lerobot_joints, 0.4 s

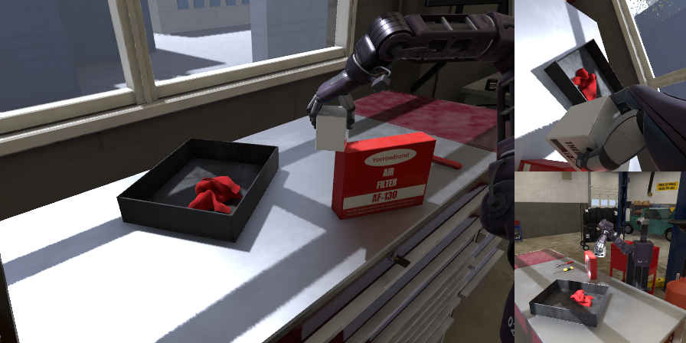R joints 24 135 -4 116 -72 68 -152, 347 -389 274, -9 -25 -96, 98 -22 -3, 54, tips 13 6 105, 18 72 105, 3 73 105, -11 72 102, -23 72 92. Torso joints 904. Camera 425 314 534, 11 -88 -47, -99 -10 -4
{"j1.pos": 23.8, "j2.pos": 134.8, "j3.pos": -3.7, "j4.pos": 115.5, "j5.pos": -72.1, "j6.pos": 68.1, "j7.pos": -152.4, "grip.pos": 67, "thumb_x.pos": 13.4, "thumb_y.pos": 5.6, "thumb_z.pos": 104.8, "index_x.pos": 17.8, "index_y.pos": 72.2, "index_z.pos": 105.5, "middle_x.pos": 3.2, "middle_y.pos": 72.5, "middle_z.pos": 105.1, "ring_x.pos": -10.7, "ring_y.pos": 72.2, "ring_z.pos": 102.1, "little_x.pos": -23.5, "little_y.pos": 71.6, "little_z.pos": 91.6, "t1.pos": 904.5}

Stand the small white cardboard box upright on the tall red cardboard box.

{"j1.pos": 39.1, "j2.pos": 140.8, "j3.pos": -20.8, "j4.pos": 117.0, "j5.pos": -74.4, "j6.pos": 73.2, "j7.pos": -150.2, "grip.pos": 49, "thumb_x.pos": 13.7, "thumb_y.pos": 29.1, "thumb_z.pos": 102.0, "index_x.pos": 17.6, "index_y.pos": 57.6, "index_z.pos": 104.5, "middle_x.pos": 3.3, "middle_y.pos": 66.3, "middle_z.pos": 104.3, "ring_x.pos": -10.5, "ring_y.pos": 68.6, "ring_z.pos": 102.0, "little_x.pos": -23.3, "little_y.pos": 70.2, "little_z.pos": 91.9, "t1.pos": 903.9}
